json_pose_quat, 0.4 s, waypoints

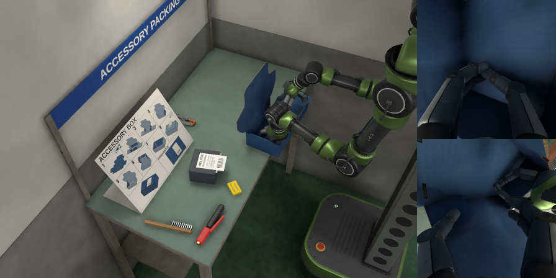R 522 -64 902, 32 71 -63, -52 68 51, 88, tips 0 -58 146, 12 48 147, -12 47 147. L 519 50 835, 49 -23 -84, -84 12 -53, 0, tips 0 -1 143, 12 -5 148, -12 -7 145. Base. Camera 114 1199 2259, 34 -55 -76, -88 -47 -5
{"right": {"position": [0.522, -0.064, 0.902], "rotation": [0.256, -0.196, 0.881, 0.345], "gripper": 0.088, "thumb": [0.000, -0.058, 0.146], "index": [0.012, 0.048, 0.147], "middle": [-0.012, 0.047, 0.147]}, "left": {"position": [0.519, 0.050, 0.835], "rotation": [0.120, -0.610, 0.740, -0.257], "gripper": 0.000, "thumb": [0.000, -0.001, 0.143], "index": [0.012, -0.005, 0.148], "middle": [-0.012, -0.007, 0.145]}, "base": [0.000, 0.000, 0.000]}

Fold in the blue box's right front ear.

{"right": {"position": [0.515, -0.067, 0.911], "rotation": [0.262, -0.174, 0.889, 0.332], "gripper": 0.089, "thumb": [0.000, -0.058, 0.145], "middle": [-0.012, 0.048, 0.146]}, "left": {"position": [0.518, 0.050, 0.825], "rotation": [0.113, -0.610, 0.743, -0.253], "thumb": [0.000, 0.000, 0.143], "index": [0.012, 0.002, 0.145], "middle": [-0.012, -0.002, 0.145]}}
